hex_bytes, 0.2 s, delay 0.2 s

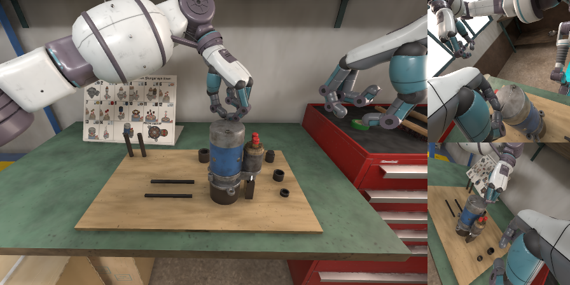R 248 140 308, 0 100 0, -52 0 86, 12, tips 24 36 134, 26 81 136, 9 54 93. L 36 197 444, 0 100 0, -80 0 60, 0, tips 24 -45 133, 27 -69 135, 8 -55 79. Base. Camera 439, 0 52 86, 100 0 0

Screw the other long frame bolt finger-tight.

800800800800800800E648008008008008008008008008007FE7FD7FF80D7F6658FFF7F382780D7F37DA80E80080F810800800800
